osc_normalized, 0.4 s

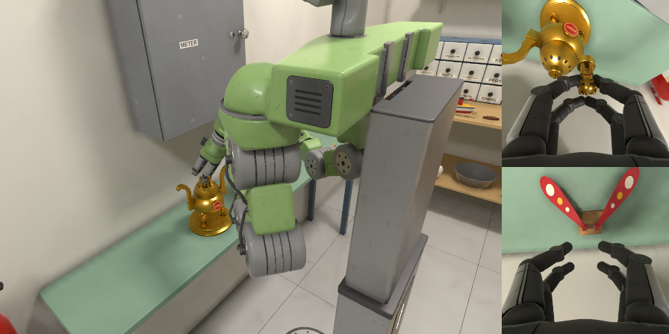R 526 -380 169, 42 -2 -91, 7 100 1, 38, tips 18 -27 146, 18 27 146, -18 27 146, -18 -26 147. L 472 6 254, 47 17 -86, -33 95 1, 11, tips 19 15 146, 18 -12 145, -18 -6 143, -18 6 142. Base. Camera -222 601 788, 55 -67 -50, -79 -62 -4

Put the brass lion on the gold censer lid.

[-0.001, -0.002, -0.001, 0.000, 0.000, 0.000, 0.40, 0.000, 0.000, 0.000, 0.000, 0.000, 0.000, 0.000, 0.000, 0.000, 0.000, 0.000, 0.000, 0.218, -0.287, 0.116, 0.005, -0.002, -0.569, 1.00, 0.000, 0.000, 0.000, 0.000, 0.000, 0.000, 0.000, 0.000, 0.000, 0.000, 0.000, 0.000, 0.000, 0.000, 0.000]
